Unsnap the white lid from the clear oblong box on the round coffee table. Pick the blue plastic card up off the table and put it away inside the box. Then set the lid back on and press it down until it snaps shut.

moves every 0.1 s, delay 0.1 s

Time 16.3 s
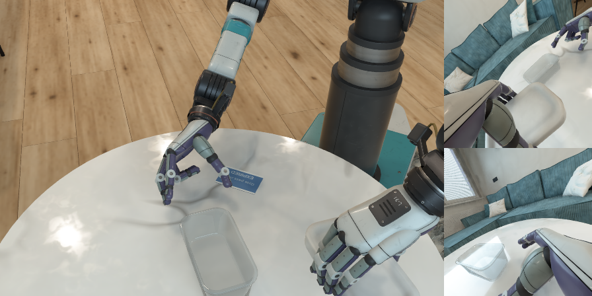C540 R488647401534552422411492456093t515490622i524604619m506605623r491531576l482531569e514611522 L545628345500600500597501524093t514509622i521400620m504403623r488404619l472407602e642567370

R501495513503484508500r500500501l500501502
R501495512502484508500l500501501
R502495510502484508500 L500501498
R503495510502484508500 L501501498
R500496510503484508500 L497502497
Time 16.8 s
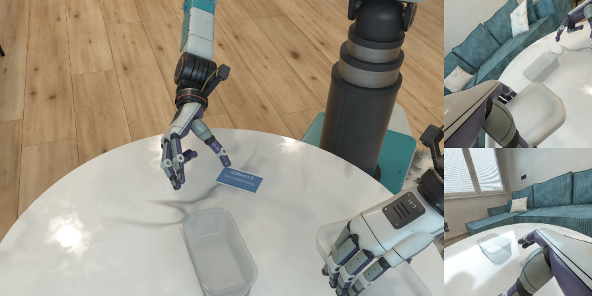C540 R491644409547562437430482431093t515490622i524604619m506605623r491531578l482532570e488598530 L548628344500600500597500524093t514509622i521400620m504403623r488404619l472407602e645566371

R499496510503484508500 L496502497
R500497509502484507500 L497502498
R502499509502484507500
R502500508503484508500
R502500507503484508500
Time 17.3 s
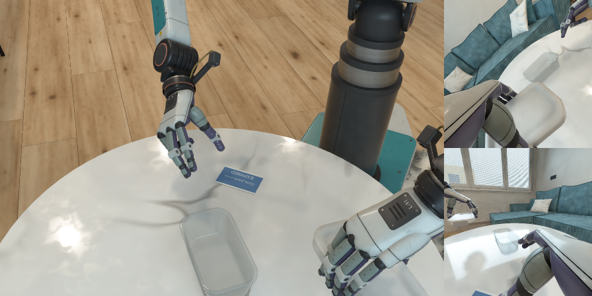C540 R492642416552572455457477413093t515490622i524604619m506605623r491531578l482532570e467580527 L547628344500600500597500524093t514509622i521400620m504403623r488404619l472407602e644567370

R502501508502484508500 Lt500462500i499518503r500508501
R503503508502484508500
R503505508503484507500
R502506509503485507500
R502506510503485508500
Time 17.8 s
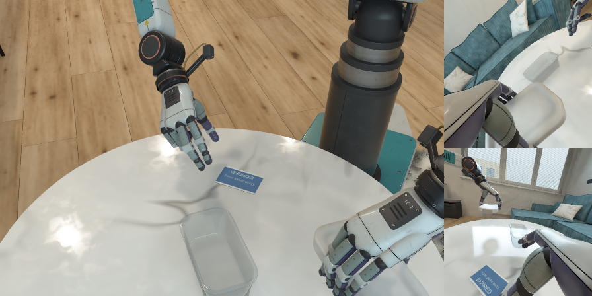C540 R493642422551582474489476404093t515490622i524604619m506605623r491531578l482532570e454565518 L547628344500600500597500524093t515509622i521400620m504403623r488404619l472407602e644567370

R503508511503484508500
R503509511504484508500
R504510511504484508500
R504510511503484508500
R503511511503484508500
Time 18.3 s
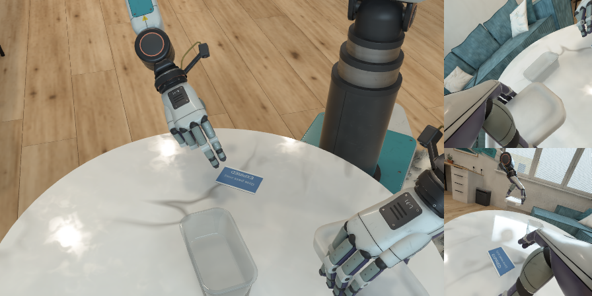C540 R495646429542591493522482404093t515490622i524604619m506605623r491531578l482532570e448556508 L547628344500600500597500524093t515509622i521400620m504403623r488404619l472407602e644567370

R503511511503484508500e495484497
R502512511503484508500
R502513512503484509500
R501512511503484509500
R501512511503484508500
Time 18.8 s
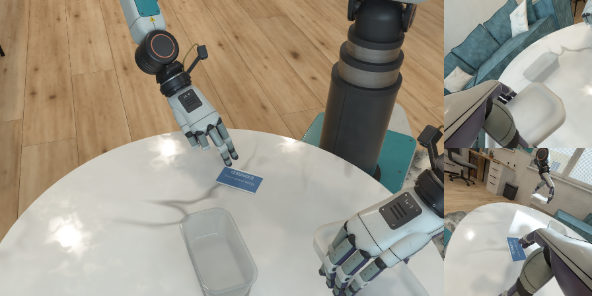C540 R497651436527596508552492415093t515490622i524604619m506605623r491531578l482532570e446552499 L547628344500600500597500524093t515509622i521400620m504403623r488404619l472407602e644567370

R499512510503487507500e497486495
R498509507502490506500e498488501
R498506504 L499502498
R497504502 L498502499
L499503498
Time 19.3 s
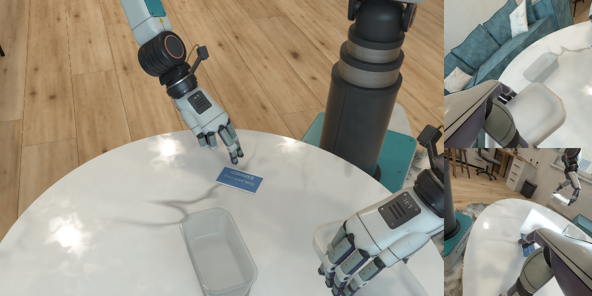C540 R498654441516598514566500425093t515490622i524604619m506605623r491531578l482532570e445550493 L546628345500600500597500523093t515509622i521400620m504403623r488404619l472407602e644567370

L501503497t500463500r500509501
R497503498 L501501497
L500501497
Rt517509502i501506497m500503499r500500501
Rt547538497i501517491m500515496r499506515l500501505
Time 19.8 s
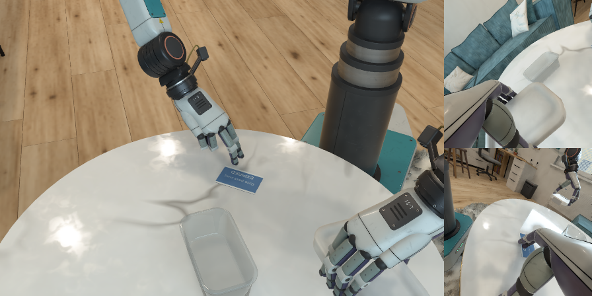C540 R498654440516598514566500425093t516490622i524604619m506605623r491531578l482532570e445550492 L547628344500600500597500524093t515509622i521400620m504403623r488404619l472407602e644567370

Rt558567480i502529480m499528489r494546539l492520526
Rt537586461i502528479m498535480r492585529l482557529
Rt497579456i502517485m498528480r493594500l478575510
Rr497562482l486566485
Ri500504495m500507493l493534481
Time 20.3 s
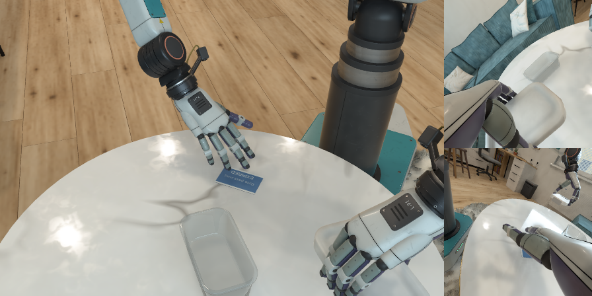C540 R498654440516598514566500425037t571590583i527637596m504645602r483622609l462597599e445550492 L547628344500600500597500524093t515509622i521400620m504403623r488404619l472407602e644567370

Rt491508495r500509492l501510492
R496506501t494504498m500501498r500507492l501504496
R497514502l501503497 Lt499464500i500517503
R497523501t498501500e502507511
R497526501500499500500
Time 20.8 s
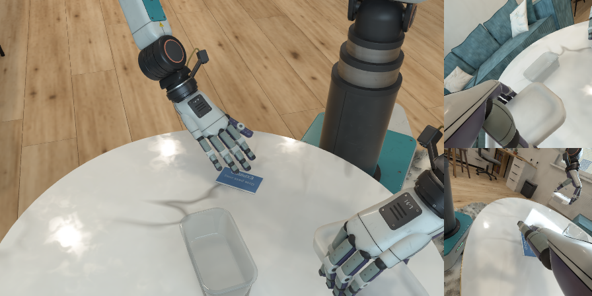C540 R498657441516598514566500425026t556604574i526640592m504649597r482641593l460619582e445552492 L547628344500600500597500524093t515509622i521400620m504403623r488404619l472407602e644567370

R497525501
R497520500t501500500
R498514500
Rt501500500r499500500
R497508501t499500500m499497504r499500501
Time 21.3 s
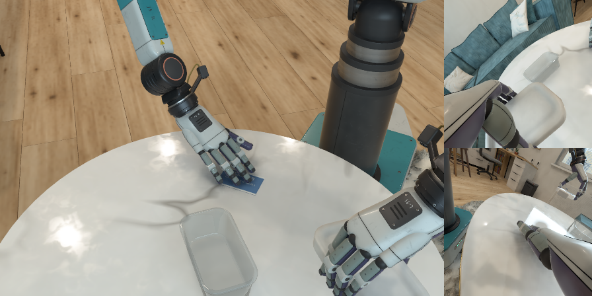C540 R498665441516598513567499425028t557603574i526640592m505652594r483643590l460620581e448560493 L547628344500600500597500524093t515509622i521400620m504403623r488404619l472407602e644567370

Rm499497505
Rt499500500r499498503
R496506501502500501500r499497504
R493506509502502501500m499498503
R490506518502505501500
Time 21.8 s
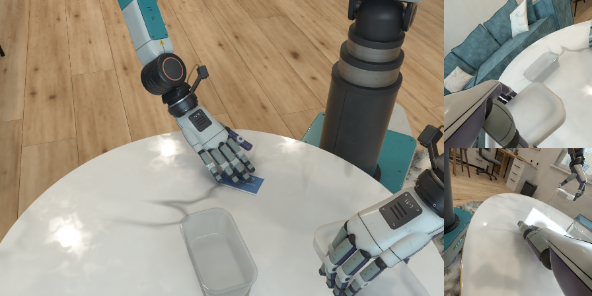C540 R498665441517598512566498425027t556604574i526640592m505652595r483644590l460620581e448561494 L547628344500600500597500524093t515509622i521400620m504403623r488404619l472407602e644567370

R486505528502508501500m499498503r499497504
R483505535502510500500
R481505538502511500500r499496504
R480506539502511501500
R480506538502511501500m499497503r499496504
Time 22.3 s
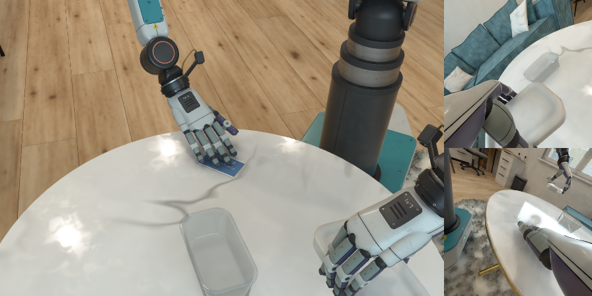C540 R491665457519598509552498415027t556604574i526640592m505652595r482643590l460620581e449558509 L547628344500600500597500524093t515509622i521400620m504403623r488404619l472407602e644567370

R480505537502512500500r499495506
R479504536502512500500r499495506
R479504536502511501500m499495506
R482504530502510501500m499496505r499495507 Lt498465500i499517503m500515500
R485504521503508501500m499495505r499494507
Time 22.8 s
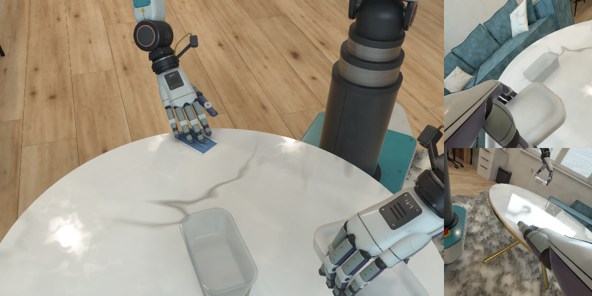C540 R482665477521598504534497406027t556604574i526640592m505651595r482643590l460620581e453552526 L547628344500600500597500524093t515509622i521400620m504403623r488404619l472407602e643567370

R490505510m498495506r499493508
R493505503m498495506
Rm498496505
R496505500503501500500m498495506r499493508
hold
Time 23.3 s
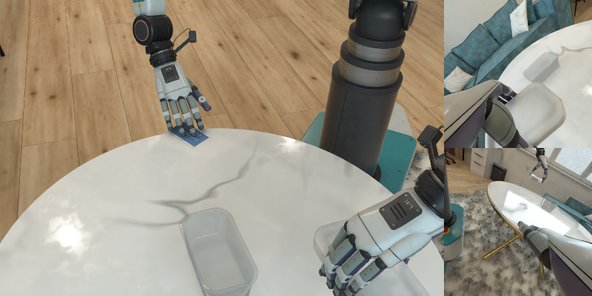C540 R479665481520598503529497404027t556604574i526640592m505650596r482642592l460620581e454549528 L547628344500600500597500524093t515509622i521400620m503403623r487404619l472407602e643567370

hold
R498502496m498495506
R499498493
R499493491m498496505
R500489490502500500500m498497503r500495505
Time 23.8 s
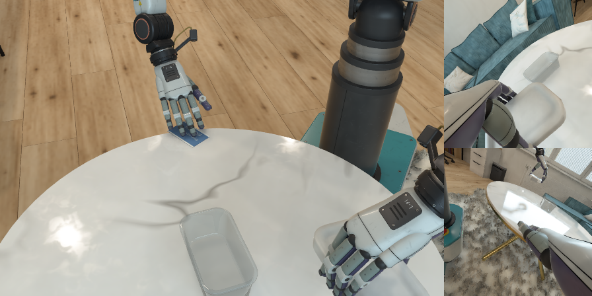C540 R480664480520598503529498404025t556604574i526640592m504647601r482638596l460620581e453548528 L547628344500600500597500524093t515509622i521400620m503403623r487404619l472407602e643567370

R498492492498499499500m500501498r501500500
R496495498493498498500m501503496r501505495
R494500500489498497500m502504495r501506494
R492503498486497496500m501503497r500504495
R492502499484497496500
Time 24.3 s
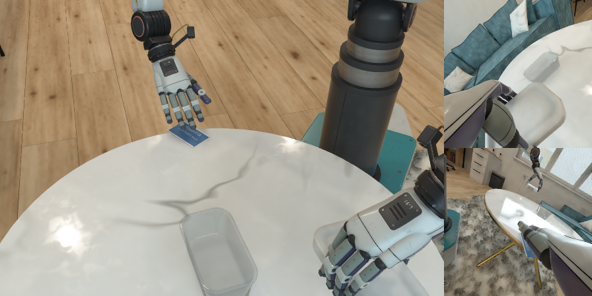C540 R479661478523597492531485406026t556604574i526640592m504648598r483641594l460620581e453546529 L547628344500600500597500524093t515509622i521400620m503403623r487404619l472407602e644567370

R492502500484497496500r500501498 Lm501515500r501510501
R492503500484497496500r500500499 Lt497466500
R492503499483497496500
R493503499483497496500
R493503499484497496500
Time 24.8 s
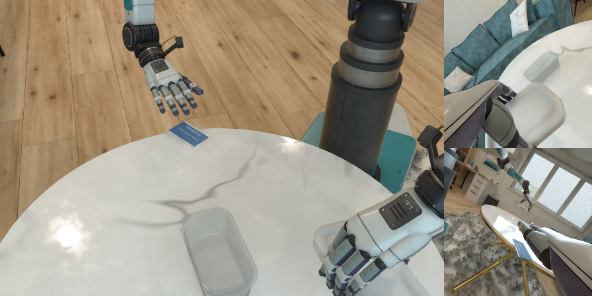C540 R475660477531588464534454418026t556604574i526640592m504650597r482641592l460620581e455554528 L547628344500600500597500524093t514510622i521400620m504403623r488404619l472407602e644567370

R493503499484497496500
R493504499484497496500
R492504500484497497500
R492504499484497497500
R494504499487498497500
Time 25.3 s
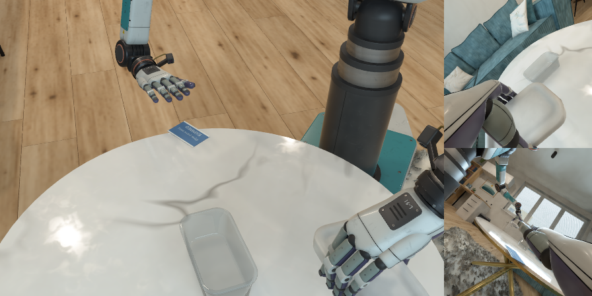C540 R472660476539570441534429438026t556604574i526640592m504650597r482641592l460620581e460570526 L547628344500600500597500524093t514510622i521400620m504403623r488404619l472407602e644567370

R496504499491498498500
R497503499495499499500
hold
hold
hold
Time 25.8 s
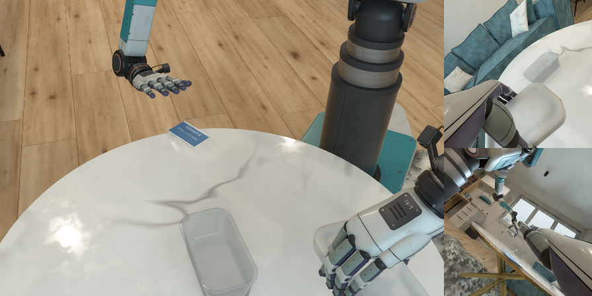C540 R471660475542562434533421448026t556604574i526640592m504650597r482641592l460620581e464579522 L547628344500600500597500524093t514510622i521400620m504403623r488404619l472407602e644567370

Rt503498501i500498502r500500501
Rt518482511i500490510m501494506r500495506l500499501
Rt521454529i499483517m501481516r502459525l501487511
Rt500427543i498470523m502470521r505413514l509448520 Lt499466501i500516503r500510501
Rt458413538i498476516m501468518r508405484l518423500
Rt444433521i499482509m501473510r507433463l519432478
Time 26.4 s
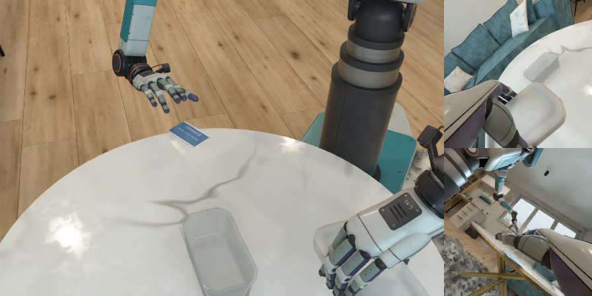C540 R471660475542562434533421448059t571547611i525616613m506626616r485577617l464586601e464579522 L547628344500600500597500524093t514510622i521400620m504404623r487405619l472407602e644567370

Rt455458504i499492504r504473469l519465470
Rt480482497l510492485
Rt491491498r500499497l501498495
R500503499t496500498i500496501m500496500r500499497l502499497
R500503498t497505498i500493502m500493500
